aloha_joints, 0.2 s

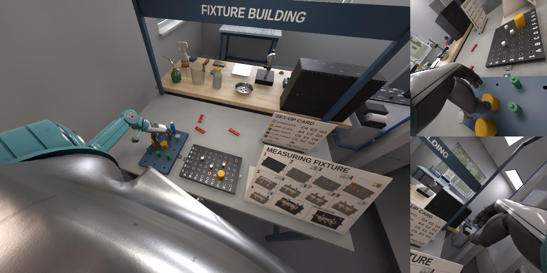R joints 28 52 -20 133 18 -72 47, 499 -276 449, 57 0 -82, 82 0 57, 26, tips 15 26 125, 24 67 125, 6 67 126. L joints -13 41 20 82 75 -62 -60, 330 489 105, 0 -1 -100, -86 51 -1, 47, tips 15 -16 124, 24 -78 125, 7 -78 126. Torso joints 534. Base. Head 34 52. Camera 79 42 724, 51 35 -79, 56 -83 0
[-0.233, 0.712, 0.343, 1.438, 1.318, -1.082, -1.052, 0.49, 0.015, -0.016, 0.124, 0.024, -0.078, 0.125, 0.007, -0.078, 0.126, 0.488, 0.901, -0.343, 2.329, 0.311, -1.257, 0.812, 0.27, 0.015, 0.026, 0.125, 0.024, 0.067, 0.125, 0.006, 0.067, 0.126, 0.534, 0.000, 0.000, 0.000, 0.595, 0.907]

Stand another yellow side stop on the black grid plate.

[-0.177, 0.691, 0.309, 1.301, 1.325, -1.046, -1.155, 0.49, 0.015, -0.015, 0.124, 0.024, -0.078, 0.125, 0.007, -0.078, 0.126, 0.487, 0.901, -0.343, 2.329, 0.311, -1.258, 0.812, 0.27, 0.015, 0.026, 0.125, 0.024, 0.067, 0.125, 0.006, 0.067, 0.125, 0.534, 0.000, 0.000, 0.000, 0.595, 0.907]
